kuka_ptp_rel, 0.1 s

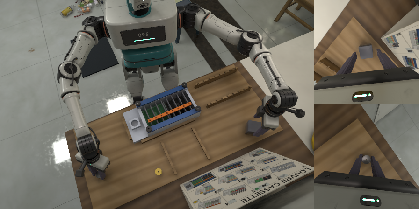R joints 101 17 -124 40 -72 68 49, 706 -279 45, 27 -14 -95, -47 -88 0, 34. L joints 94 46 -84 47 86 -99 -108, 578 464 88, 0 0 -100, 95 -32 0, 80. Torso joints 300. Base. Camera 869 39 1006, -45 -2 -89, 10 99 -7

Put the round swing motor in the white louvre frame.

R: PTP_REL {A1 1.00, A2 0.23, A3 0.09, A4 0.79, A5 0.00, A6 0.68, A7 0.33}
R: GRIP(29.0)
L: PTP_REL {A1 0.00, A2 0.12, A3 0.02, A4 0.16, A5 0.02, A6 0.00, A7 0.05}
